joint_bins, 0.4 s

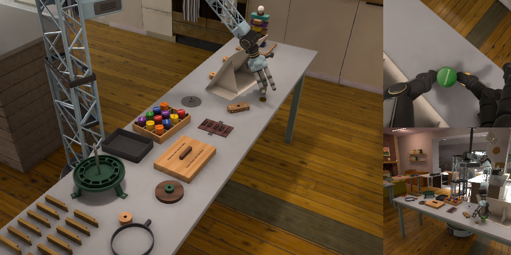R joints 13 94 -37 57 77 25 47, 836 -470 84, 31 -23 -92, -52 -86 4, 36, tips 0 -31 176, 30 113 166, 0 27 178, -30 113 166. Torso joints 860. Base. Camera -703 -1763 1194, 50 63 -59, 79 -61 1

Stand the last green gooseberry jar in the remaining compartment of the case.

116 92 126 184 134 122 136 35 128 128 128 128 120 133 128 128 128 128 120 133 128 128 128 128
